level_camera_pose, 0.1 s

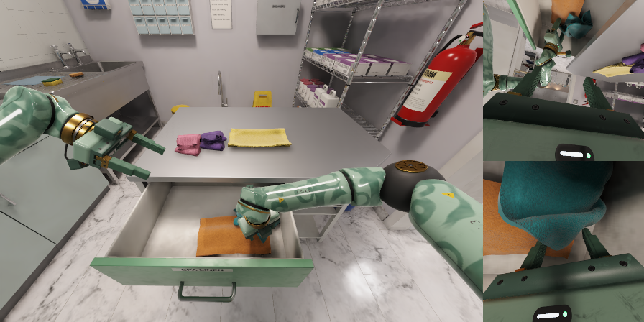R 66 520 261, 17 97 17, 89 -22 40, 67. L -211 243 292, 82 57 0, 0 1 100, 79. Base. Head 0 40. Camera 1221, 0 64 77, 100 0 0
R516630315517597517589478540067 L447561323582557500500501600079 B500500500 E500500

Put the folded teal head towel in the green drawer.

R516630316517597517589478540059 L447561323582557500500500600079
